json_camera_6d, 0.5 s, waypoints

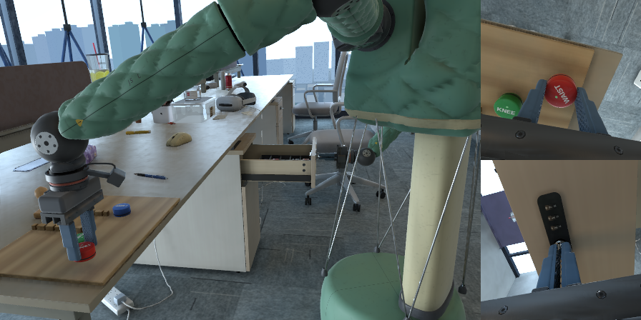R 399 -17 1805, -98 -1 22, 5 95 29, 4. L -292 160 678, 5 96 29, -21 30 -93, 39. Base. Camera 1140, -5 -95 -29
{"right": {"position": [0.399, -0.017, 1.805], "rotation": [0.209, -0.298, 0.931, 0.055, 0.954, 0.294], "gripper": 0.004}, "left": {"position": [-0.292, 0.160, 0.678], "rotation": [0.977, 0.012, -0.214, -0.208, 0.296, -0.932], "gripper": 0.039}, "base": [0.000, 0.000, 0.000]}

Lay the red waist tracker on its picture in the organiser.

{"right": {"position": [0.399, -0.017, 1.805], "rotation": [0.205, -0.299, 0.932, 0.058, 0.954, 0.294], "gripper": 0.000}, "left": {"position": [-0.275, 0.031, 0.770], "rotation": [0.976, 0.004, -0.217, -0.209, 0.292, -0.933], "gripper": 0.030}, "base": [0.000, 0.000, 0.000]}
